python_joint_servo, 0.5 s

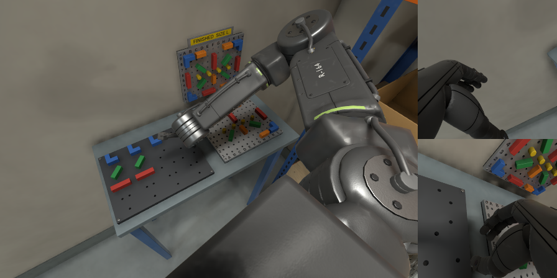R joints 96 50 -129 123 40 -81 131, 451 -258 949, 0 0 -100, 73 -69 0, 30, tips 12 18 104, 20 61 105, 5 60 106, -8 34 55, -18 32 50. L joints 144 61 -129 129 81 -66 68, 460 220 1209, 0 0 -100, -100 0 0, 81, tips 13 10 103, 18 -89 104, 3 -90 105, -11 -90 102, -24 -88 86. Torso joints 821. Base. Head -38 53. Camera 112 -46 1483, 47 -38 -80, -62 -78 0
right.servo_j([1.670, 0.876, -2.258, 2.148, 0.702, -1.421, 2.293])
right.gripper.move(0.030)
right.move_thumb(0.012, 0.018, 0.104)
right.move_index(0.020, 0.061, 0.105)
right.move_middle(0.005, 0.060, 0.106)
right.move_ring(-0.008, 0.034, 0.055)
right.move_little(-0.018, 0.032, 0.050)
left.servo_j([2.505, 1.059, -2.246, 2.255, 1.408, -1.158, 1.181])
left.gripper.move(0.081)
left.move_thumb(0.013, 0.010, 0.103)
left.move_index(0.018, -0.089, 0.104)
left.move_middle(0.003, -0.090, 0.105)
left.move_ring(-0.011, -0.090, 0.102)
left.move_little(-0.024, -0.088, 0.086)
torso.move(0.821)
base.move(0.000, 0.000, 0.000)
head.move(-0.672, 0.924)

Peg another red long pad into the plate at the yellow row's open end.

right.servo_j([1.678, 0.519, -2.240, 2.093, 0.724, -1.352, 2.257])
right.move_index(0.019, 0.060, 0.105)
left.servo_j([2.511, 1.058, -2.242, 2.251, 1.418, -1.162, 1.176])
torso.move(0.818)
